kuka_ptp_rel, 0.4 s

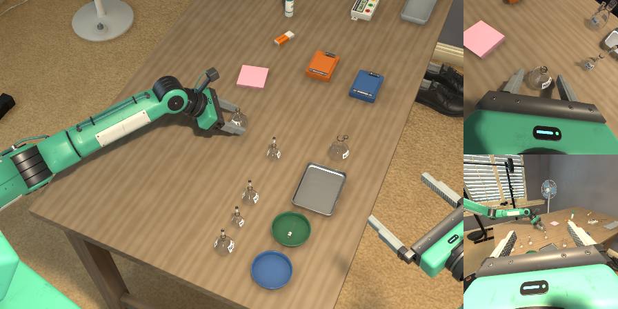R joints 32 41 8 93 -64 82 -60, 612 -356 333, 32 94 -7, 94 -31 17, 110. L joints 46 24 -41 72 56 -52 163, 804 141 26, 57 -48 -67, -65 -76 0, 70. Torso joints 616. Camera 64 -451 1155, 46 38 -80, 59 -81 -5

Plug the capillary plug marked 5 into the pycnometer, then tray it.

R: PTP_REL {A1 0.15, A2 0.04, A3 -0.03, A4 -0.02, A5 0.02, A6 0.01, A7 0.12}
L: PTP_REL {A1 0.23, A2 0.00, A3 -0.37, A4 -0.29, A5 0.34, A6 0.44, A7 -0.03}
SET_torso({t1 -1.3})
